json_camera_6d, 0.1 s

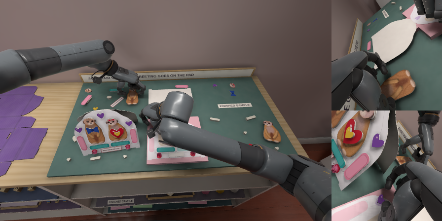R -48 61 611, 0 64 77, -64 -59 49, 12, tips 17 27 107, 26 67 109, 6 44 75, -13 40 66. L -150 -75 731, 1 64 77, -98 15 -12, 31, tips 17 -14 109, 27 -79 110, 6 -44 75, -13 -40 66. Base. Camera 555, 0 -63 -77
{"right": {"position": [-0.048, 0.061, 0.611], "rotation": [-0.770, 0.494, -0.404, -0.638, -0.594, 0.490], "gripper": 0.012, "thumb": [0.017, 0.027, 0.107], "index": [0.026, 0.067, 0.109], "middle": [0.006, 0.044, 0.075], "ring": [-0.013, 0.040, 0.066]}, "left": {"position": [-0.150, -0.075, 0.731], "rotation": [0.191, 0.754, -0.629, -0.982, 0.150, -0.118], "gripper": 0.031, "thumb": [0.017, -0.014, 0.109], "index": [0.027, -0.079, 0.110], "middle": [0.006, -0.044, 0.075], "ring": [-0.013, -0.040, 0.066]}, "base": [0.000, 0.000, 0.000]}

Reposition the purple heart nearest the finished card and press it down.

{"right": {"position": [-0.047, 0.061, 0.612], "rotation": [-0.769, 0.494, -0.405, -0.639, -0.593, 0.490], "gripper": 0.012, "thumb": [0.017, 0.027, 0.107], "index": [0.026, 0.067, 0.109], "middle": [0.006, 0.044, 0.075], "ring": [-0.013, 0.040, 0.066]}, "left": {"position": [-0.150, -0.075, 0.731], "rotation": [0.191, 0.754, -0.629, -0.982, 0.150, -0.118], "gripper": 0.031, "thumb": [0.017, -0.014, 0.110], "index": [0.027, -0.080, 0.110], "middle": [0.006, -0.043, 0.074], "ring": [-0.013, -0.040, 0.067]}, "base": [0.000, 0.000, 0.000]}
